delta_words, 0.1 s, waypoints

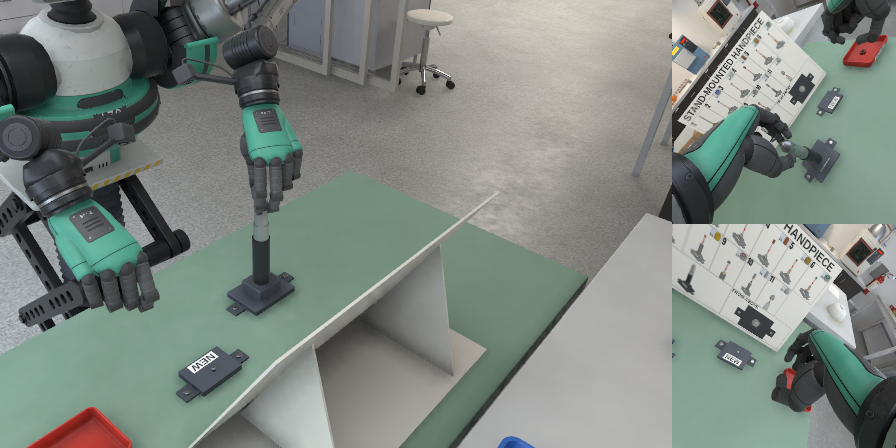R -222 503 568, 6 100 3, 77 -3 -64, 11, tips 17 28 106, 17 66 107, 7 44 74, -10 40 66, -21 40 59. L -83 472 777, -1 100 -1, -40 1 92, 23, tips 15 -28 124, 24 -66 125, 6 -65 125, -10 -40 66, -21 -39 59. Base. Camera 656, 3 55 84, 100 -6 0

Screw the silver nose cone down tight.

R up 1 away 1 tipaway 0 close 1t500501499i500500500m500500499r500500500l499500500 L right 1 up 1 near 1 tipaway 1 ccw 27 open 1t500500500i500500500m500500500r500500500l500500500 B500500500
